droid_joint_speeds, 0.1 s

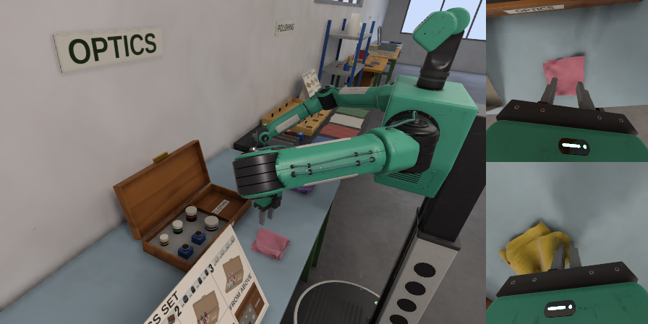R joints 75 30 -116 62 -87 54 -129, 680 -275 14, 1 1 -100, -28 -96 -1, 9. L joints 84 45 -120 118 -112 62 -116, 441 206 109, -1 0 -100, -26 -97 1, 39. Torso joints 776. Base. Camera 155 1039 829, 38 -79 -48, -88 -46 6

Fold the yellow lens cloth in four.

[0.00, -0.02, 0.00, -0.01, 0.00, 0.00, 0.01, 0.94, 0.00, 0.00, 0.00, 0.00, 0.00, 0.00, 0.00, 0.65, 0.000, 0.000, 0.000, 0.00]
